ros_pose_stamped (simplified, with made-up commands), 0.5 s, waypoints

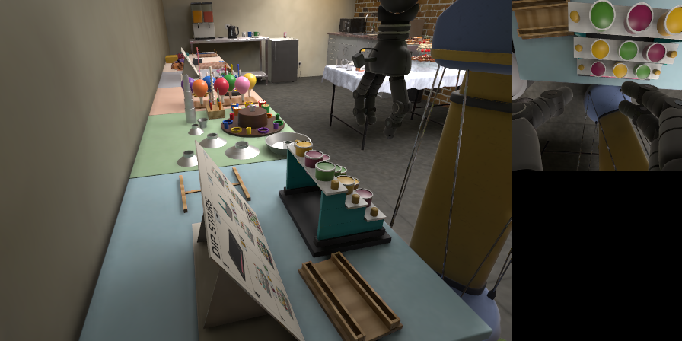R 537 -124 314, 1 1 -100, -47 -88 -1, 67, tips 0 -46 177, 15 44 178, -15 44 178. Base. Camera 1178 184 543, -57 -67 -47, -75 66 -3
pose: {position: {x: 0.5374, y: -0.1238, z: 0.3136}, orientation: {x: -0.970, y: 0.242, z: -0.002, w: 0.006}}
gripper: {position: 0.0671}
thumb: {thumb_x: 0.0000, thumb_y: -0.0457, thumb_z: 0.1767}
index: {index_x: 0.0152, index_y: 0.0439, index_z: 0.1780}
middle: {middle_x: -0.0152, middle_y: 0.0438, middle_z: 0.1779}
base: {forward: 0.0000, left: 0.0000, turn_left: 0.000}

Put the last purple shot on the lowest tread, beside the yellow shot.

pose: {position: {x: 0.5386, y: -0.1239, z: 0.3148}, orientation: {x: -0.970, y: 0.242, z: 0.000, w: 0.005}}
gripper: {position: 0.0678}
thumb: {thumb_x: 0.0000, thumb_y: -0.0461, thumb_z: 0.1768}
index: {index_x: 0.0152, index_y: 0.0441, index_z: 0.1780}
middle: {middle_x: -0.0152, middle_y: 0.0442, middle_z: 0.1779}
base: {forward: 0.0000, left: 0.0000, turn_left: 0.001}
